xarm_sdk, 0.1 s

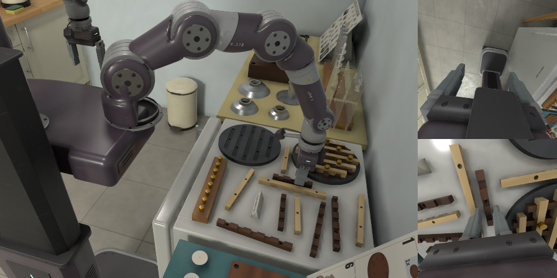R 256 -610 33, 0 1 -100, 100 -2 0, 27. L 387 147 232, 0 0 -100, 0 -100 0, 94. Base. Camera -475 -504 704, 76 19 -62, 27 -96 3
right.set_servo_cartesian([256.1, -610.0, 33.3, 180.0, -0.3, 88.6])
right.set_gripper_position(240)
left.set_servo_cartesian([387.3, 146.6, 231.6, -180.0, 0.1, 0.0])
left.set_gripper_position(850)
base.move(0.0, 0.0, 0.0)

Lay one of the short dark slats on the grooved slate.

right.set_servo_cartesian([256.0, -608.7, 23.4, 179.9, -0.2, 88.6])
left.set_servo_cartesian([386.7, 147.1, 231.7, -180.0, 0.0, 0.0])
base.move(-0.1, -0.1, 0.0)
